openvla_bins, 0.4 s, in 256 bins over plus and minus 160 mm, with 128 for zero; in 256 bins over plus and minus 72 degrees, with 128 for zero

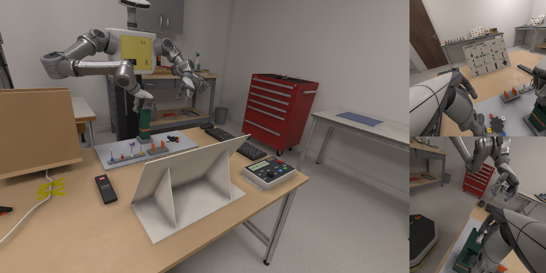R -332 -139 1097, -22 79 57, 80 -18 56, 34, tips 14 16 125, 16 85 126, 7 47 79, -11 43 70. L -140 -208 1174, -41 90 15, -60 -39 70, 22, tips 15 -24 122, 17 -78 123, 7 -47 80, -11 -44 71. Base. Camera 557, 10 -90 -42

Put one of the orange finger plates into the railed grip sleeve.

131 117 121 128 128 128 83 128 128 128 128 128 128 128 128 129 128 128 128 128 128 128 128 128 128 54 128 128 128 128 128 128 128 128 128 128 128 128 128 128 128
